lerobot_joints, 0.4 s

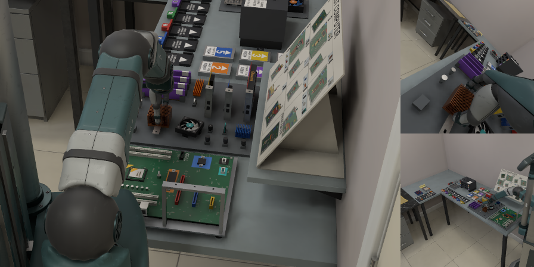R joints -77 65 65 13 0, 207 717 38, 0 0 -100, 22 98 0, 53, tips 15 12 124, 24 80 126, 6 80 126. Torso joints 624. Base. Camera 155 -708 1040, 9 79 -60, 99 -10 2
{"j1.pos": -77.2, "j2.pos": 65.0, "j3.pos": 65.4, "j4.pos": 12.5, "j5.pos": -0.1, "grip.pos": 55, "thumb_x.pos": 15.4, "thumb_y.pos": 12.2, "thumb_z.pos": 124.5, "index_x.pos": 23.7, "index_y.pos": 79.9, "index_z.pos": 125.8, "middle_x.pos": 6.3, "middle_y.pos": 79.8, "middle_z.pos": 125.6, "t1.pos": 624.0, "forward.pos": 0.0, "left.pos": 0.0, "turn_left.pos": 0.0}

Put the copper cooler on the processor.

{"j1.pos": -78.4, "j2.pos": 55.2, "j3.pos": 79.8, "j4.pos": 8.0, "j5.pos": 0.1, "grip.pos": 39, "thumb_x.pos": 16.4, "thumb_y.pos": 33.1, "thumb_z.pos": 121.5, "index_x.pos": 22.7, "index_y.pos": 69.2, "index_z.pos": 124.7, "middle_x.pos": 6.1, "middle_y.pos": 69.1, "middle_z.pos": 123.5, "t1.pos": 624.2, "forward.pos": -0.1, "left.pos": 0.0, "turn_left.pos": 0.0}
